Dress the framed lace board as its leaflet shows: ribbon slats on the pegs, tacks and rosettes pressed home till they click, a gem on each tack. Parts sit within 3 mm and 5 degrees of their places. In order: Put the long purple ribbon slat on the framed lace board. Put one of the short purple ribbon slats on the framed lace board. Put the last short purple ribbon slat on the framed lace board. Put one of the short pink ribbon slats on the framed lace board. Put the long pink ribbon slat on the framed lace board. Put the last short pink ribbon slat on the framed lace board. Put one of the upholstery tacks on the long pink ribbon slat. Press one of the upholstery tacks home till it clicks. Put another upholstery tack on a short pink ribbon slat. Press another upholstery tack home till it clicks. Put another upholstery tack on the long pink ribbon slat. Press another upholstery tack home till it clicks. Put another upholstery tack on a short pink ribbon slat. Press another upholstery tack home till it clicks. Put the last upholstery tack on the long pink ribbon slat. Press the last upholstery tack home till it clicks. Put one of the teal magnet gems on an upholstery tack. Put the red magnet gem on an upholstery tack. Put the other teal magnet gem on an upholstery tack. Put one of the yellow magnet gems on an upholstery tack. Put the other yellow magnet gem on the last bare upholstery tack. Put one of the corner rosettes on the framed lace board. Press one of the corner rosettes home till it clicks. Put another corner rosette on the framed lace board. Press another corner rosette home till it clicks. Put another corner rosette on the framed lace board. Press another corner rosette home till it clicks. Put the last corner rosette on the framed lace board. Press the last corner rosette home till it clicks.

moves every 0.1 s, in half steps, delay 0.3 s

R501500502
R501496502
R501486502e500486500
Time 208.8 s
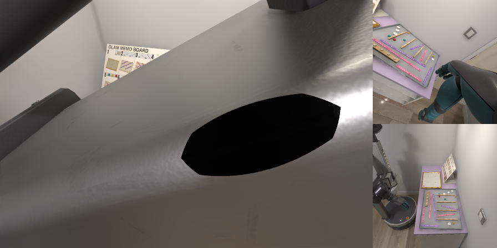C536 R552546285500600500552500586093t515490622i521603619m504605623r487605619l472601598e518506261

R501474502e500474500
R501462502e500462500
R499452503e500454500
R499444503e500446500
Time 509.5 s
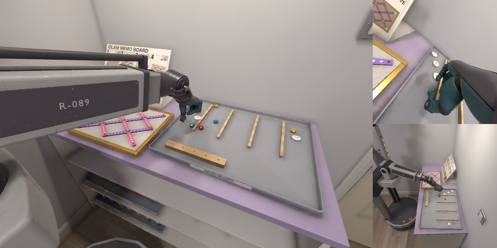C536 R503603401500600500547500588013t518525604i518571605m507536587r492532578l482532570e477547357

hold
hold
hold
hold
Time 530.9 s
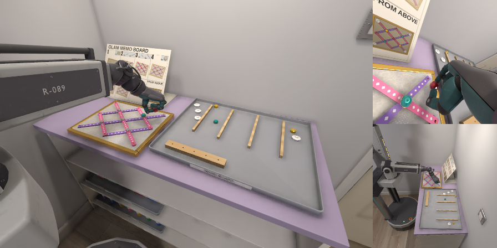C536 R463601411501600500589499546002t517531604i518564605m507533573r492528567l483531559e438545371

R402502486499532504500
R414502486497528503500
R436510489497520503500
R461516493497512503500
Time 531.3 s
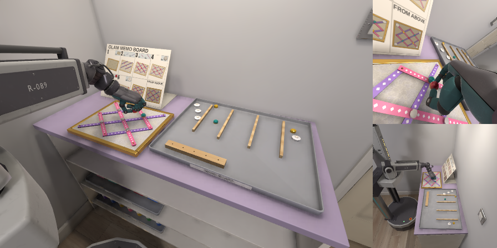C536 R440601409501600501597498524002t517531604i518564605m507533573r492528567l483531559e417545374

R484514497499506503500
hold
R502502499499500503500
hold
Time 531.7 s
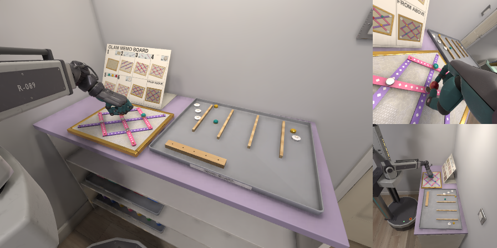C536 R428603407501600500599499511002t517531604i518564605m507533573r492528567l483531559e404546376

hold
R503500501
hold
hold
hold
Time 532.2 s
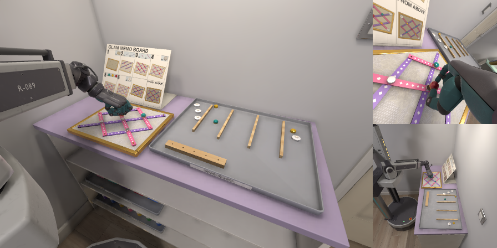C536 R428604407500600500599500510002t517531604i518564605m507533573r492528567l483531559e404547376

R503504501
R503510503
R503514503t501504498i500497499r500501498
R503514503
R503512503
R503512501
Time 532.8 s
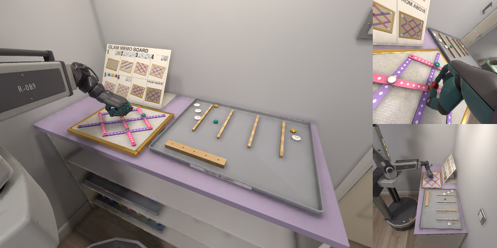C536 R428605407500600500599500510002t517531604i518564605m507533573r492528567l483531559e404548376

R502510499
R502508499
R503508501
R503506501
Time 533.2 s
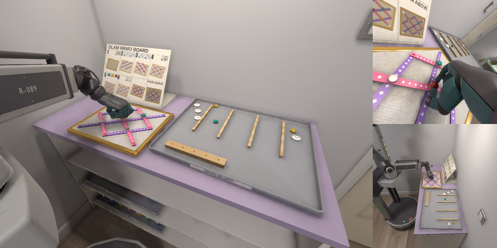C536 R428608407500600500599500510002t518531604i518565605m507533573r492529566l483531559e404550377

hold
R503502501
hold
R503502501500502500500
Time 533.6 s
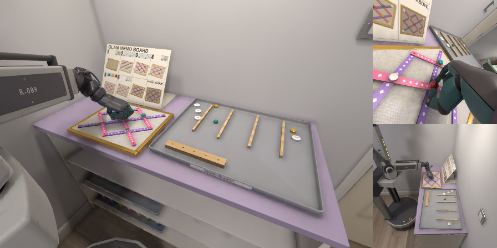C536 R428609407500600500599500510002t518531604i518565605m507533573r492529566l483531559e404551377

hold
hold
Rt500503499
Rt500501500i500499500r500500499l500500501
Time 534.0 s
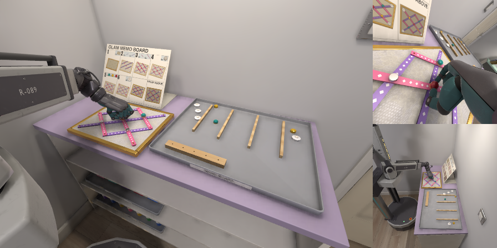C536 R428609407500600500600500510002t518531603i518565605m507533573r492529566l483531559e404551377

Rt500499500i500501500r500500501l500500499
Rr499500500l501500500
Rt500499500i500501500r500500499l501500500
Rt500498500i500501500r500500499
Rt500496500i499503500
Rt500495500
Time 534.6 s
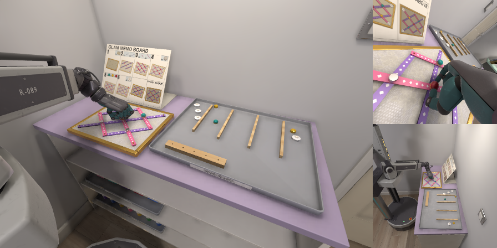C536 R428609407500600500600500510004t518530603i518566605m507533573r492529567l483531558e404551377

Rt500497500m500501504r500500503l500500503
Ri500501500m500502508l499500506
Rm500502509r499500503l499500505
Rm500502505r499500503l499501508
Rm500501503r499501503
